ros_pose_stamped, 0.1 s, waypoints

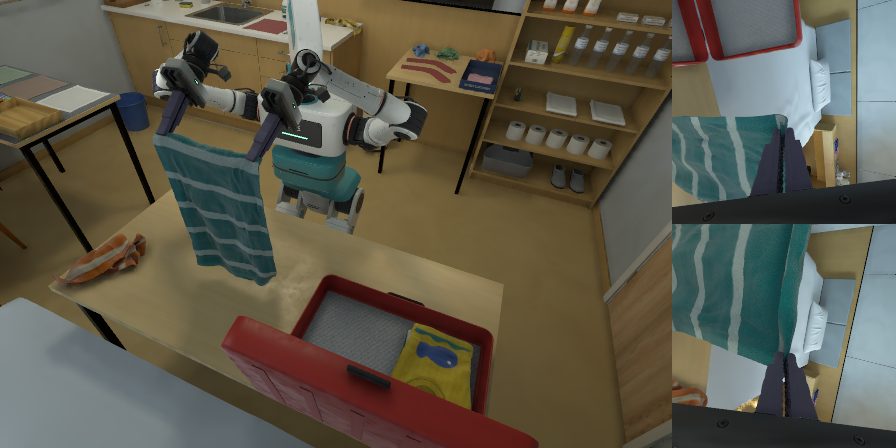R 579 -117 511, 86 9 -50, 50 1 86, 4. L 581 134 511, 86 -9 -51, 51 0 86, 4. Base. Camera 1154 561 968, -68 -27 -69, -39 92 3
right_pose: {position: {x: 0.5789, y: -0.1169, z: 0.5113}, orientation: {x: 0.594, y: 0.632, z: 0.377, w: 0.326}}
right_gripper: {position: 0.0040}
left_pose: {position: {x: 0.5808, y: 0.1338, z: 0.5110}, orientation: {x: 0.629, y: 0.599, z: 0.322, w: 0.378}}
left_gripper: {position: 0.0039}
base: {forward: 0.0000, left: 0.0000, turn_left: 0.000}

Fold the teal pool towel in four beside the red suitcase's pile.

right_pose: {position: {x: 0.5925, y: -0.1227, z: 0.5117}, orientation: {x: 0.602, y: 0.634, z: 0.369, w: 0.316}}
right_gripper: {position: 0.0021}
left_pose: {position: {x: 0.5903, y: 0.1368, z: 0.5112}, orientation: {x: 0.634, y: 0.603, z: 0.315, w: 0.368}}
left_gripper: {position: 0.0000}
